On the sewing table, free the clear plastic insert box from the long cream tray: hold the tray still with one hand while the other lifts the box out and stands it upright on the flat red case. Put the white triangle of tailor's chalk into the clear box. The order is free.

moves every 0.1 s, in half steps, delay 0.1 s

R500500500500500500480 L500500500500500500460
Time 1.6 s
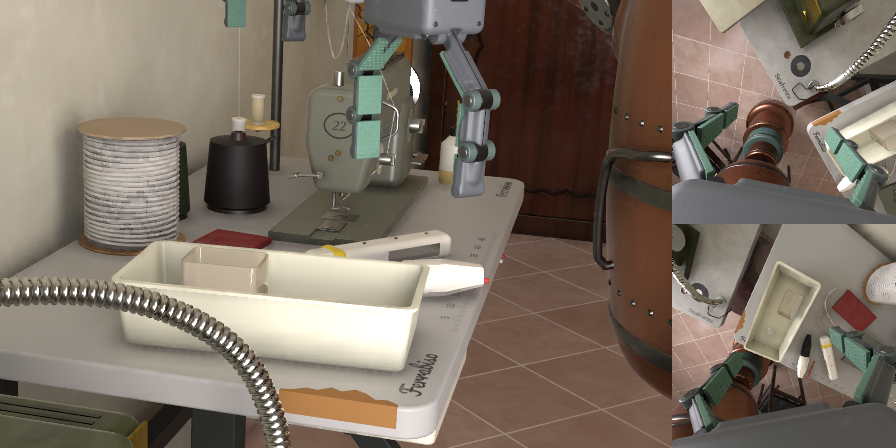C515 R477536584500600500448500586138e531486654 L516553479500600500448500586138e576500417

R500508500500498500500 L499506510500502500460
R497524502500494500500 L499514526500504500460
R494546501500486500500 L496530553500510500460
R489570504500476500500 L492546583503518501460
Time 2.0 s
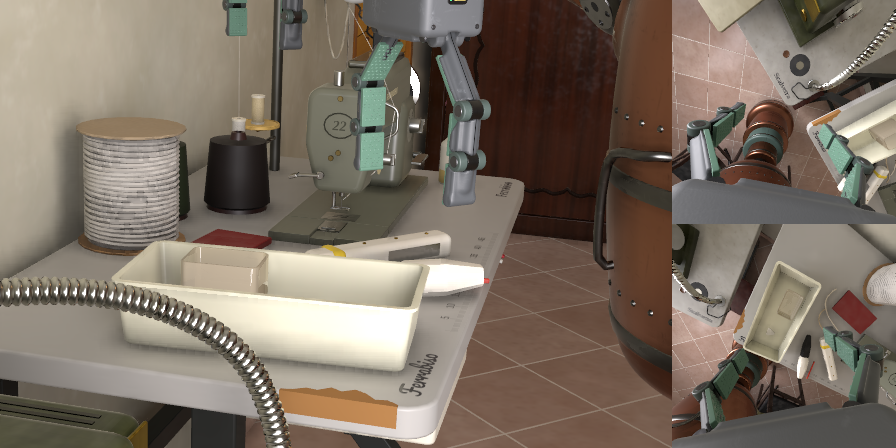C515 R477538584500600500447500585120e531486654 L516554480500600500449500586118e576501418

R487586505500468500500 L489560605503524501460
R485594506500462500500 L488568620503530501460
R484596504500460500500 L488572627503534501460
R486594504498458501500 L489572629505538501460
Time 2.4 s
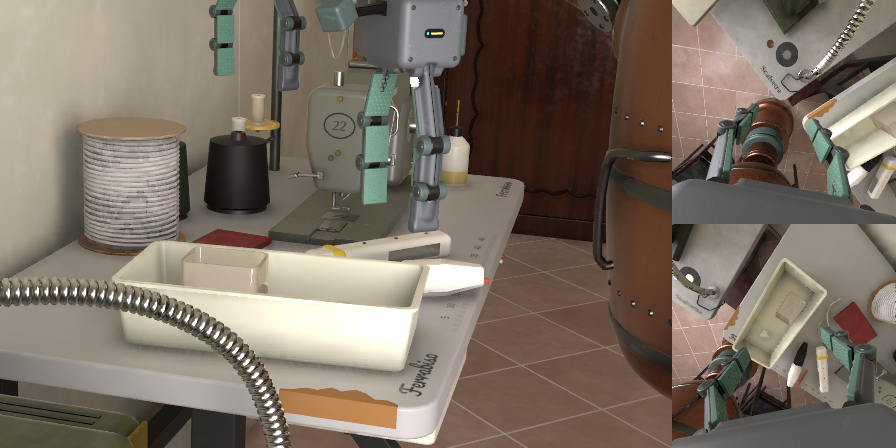C515 R475550584501600500434500575118e530488654 L514563496500600501460499592081e569505426

R486592504498458501500 L487574630505540501460
R487590505498456501500 L487574630505542501460
R487590505499456503500 L488574632505542501500
R485590506499456503500e485512495 L488574632505542501500
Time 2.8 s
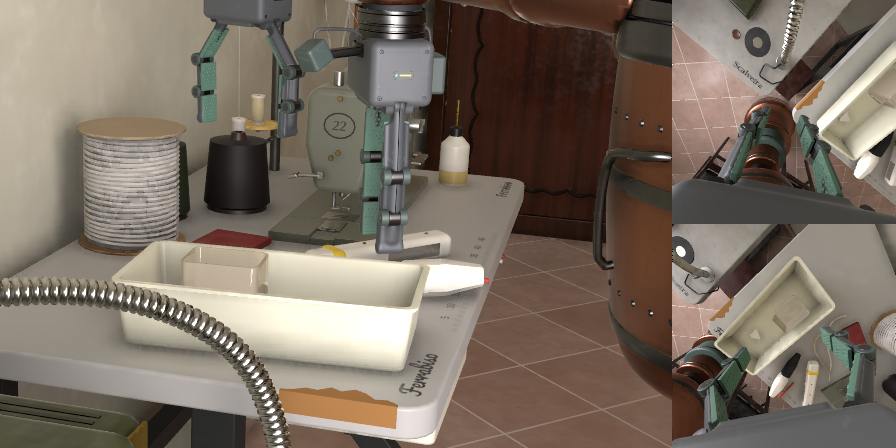C515 R472566585501600500417500556118e529489654 L511576518501600503483497599041e558513443

R487594505501456502500e482514492 L488574632506540503500
R486594504500458500500 L488574632506538503500
R484598504500458500500 L488572627505534504500
R483594503498462501500 L488570624504532502500
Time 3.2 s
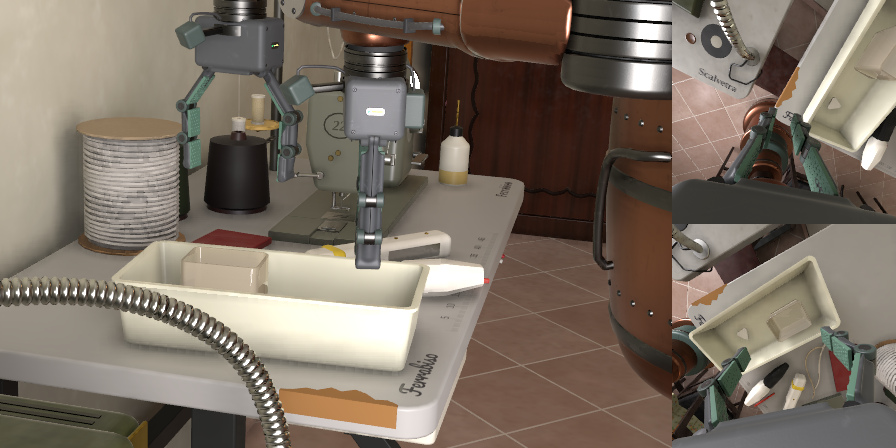C515 R470579586501600501408500538118e526490652 L509586535501600505501495600028e554518455

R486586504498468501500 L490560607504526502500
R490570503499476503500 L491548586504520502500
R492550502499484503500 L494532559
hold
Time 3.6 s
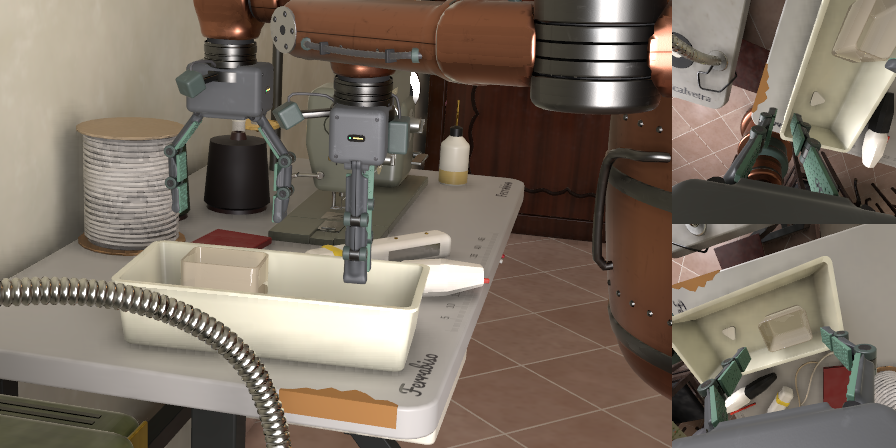C515 R468592586501600500403500522118e522491649 L508595552502600506515493599028e551524471

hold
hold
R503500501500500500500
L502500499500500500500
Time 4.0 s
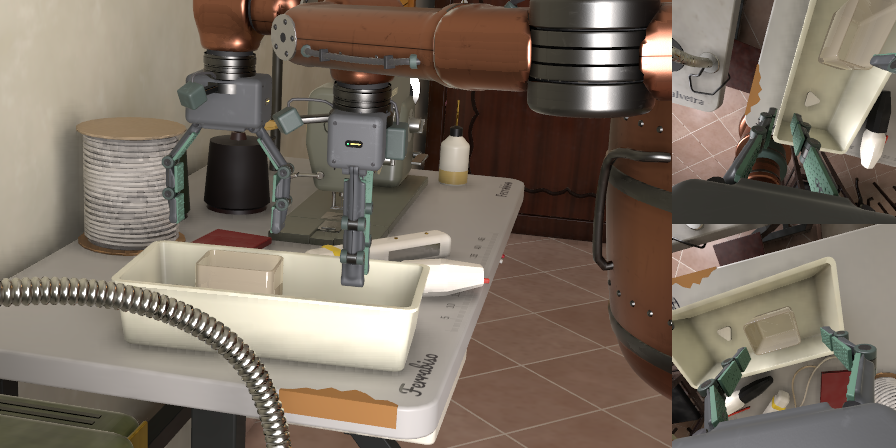C515 R467594586500600500402500520118e521491648 L507596554501600507517493598028e551525475

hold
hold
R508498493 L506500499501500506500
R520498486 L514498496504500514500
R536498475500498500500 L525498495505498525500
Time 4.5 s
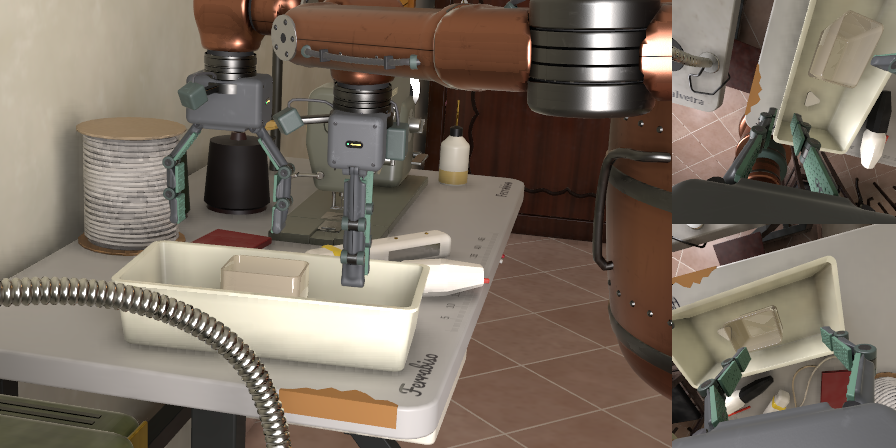C515 R468594586500600500402500520118e521491649 L508597554501600507517493598028e551525474

R552498466 L531498494505498532500
R559498462500496500500 L535498493506498534500
R554500465 L535498493506498531500
R538500474 L528498496507498524500
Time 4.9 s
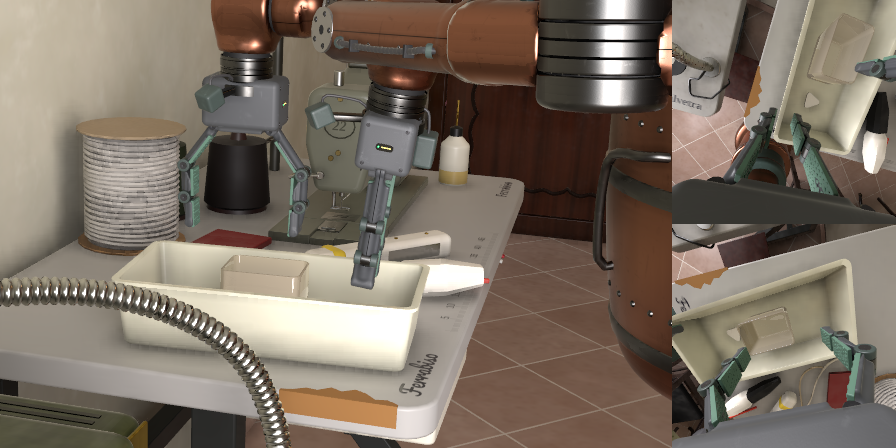C515 R474594582500600500402500519118e522492649 L511596554486599509517493598028e551523467

R523500484 L519500496
L509500499501500506500
L504500500
hold
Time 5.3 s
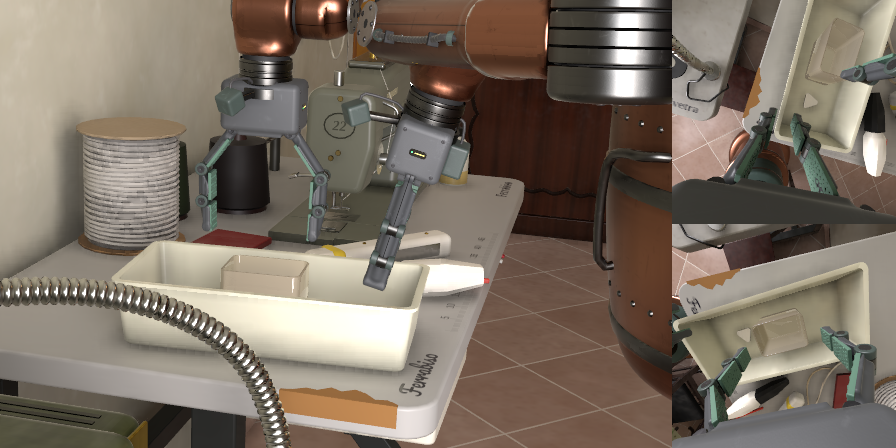C515 R479594579500600500402500518118e522492649 L515596553476596512517492598028e552521462

hold
hold
hold
R504520500 L498518501
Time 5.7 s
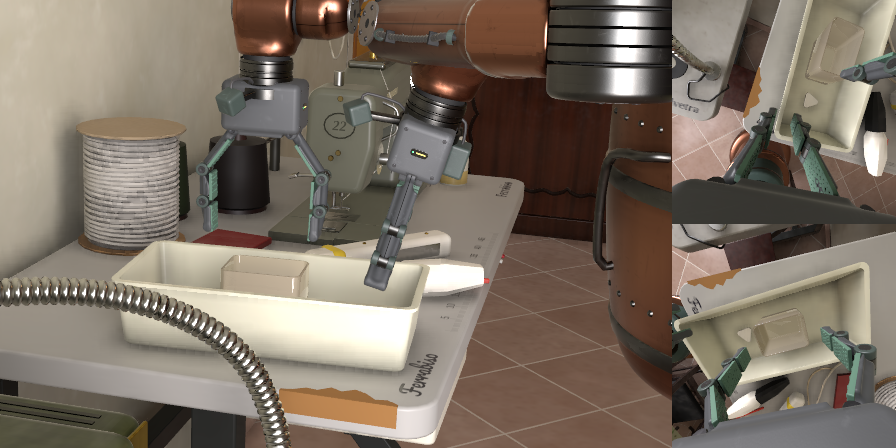C515 R479594579500600500402500518118e522492649 L515596553476596511517493598028e552521462

R509542499500498500500 L494538501
R512570500 L490562503
R510582501 L489572504
R507576500 L490568503
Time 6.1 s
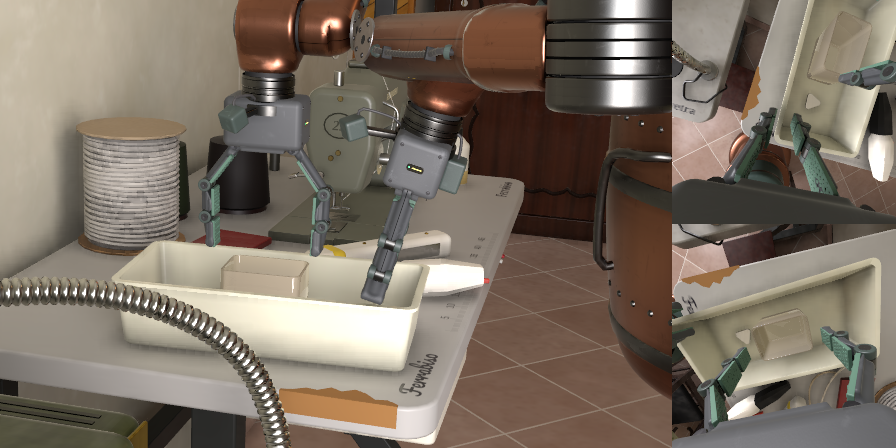C515 R480602579500600500402500517118e519493647 L514604554476596511517493598028e552525463

R504562500e480520489 L493556504
R503538501e488518495 L497534502
hold
hold
